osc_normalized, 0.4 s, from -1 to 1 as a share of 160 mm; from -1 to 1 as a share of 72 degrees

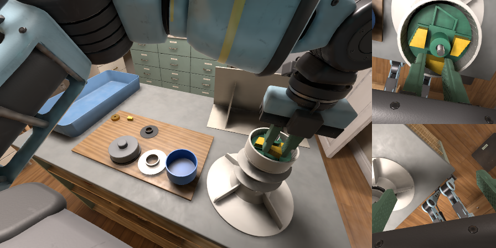R 439 -332 308, 0 0 -100, -57 -82 0, 110. L 458 -65 229, 0 1 -100, 2 -100 -1, 23. Base. Head 23 42. Camera 206 32 472, 69 28 -67, 38 -92 0

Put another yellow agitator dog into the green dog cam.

[0.000, 0.000, 0.000, 0.000, 0.000, 0.000, -1.00, 0.002, -0.002, -0.023, 0.000, 0.000, 0.000, 0.69, 0.000, 0.000, 0.000, 0.000, 0.000]
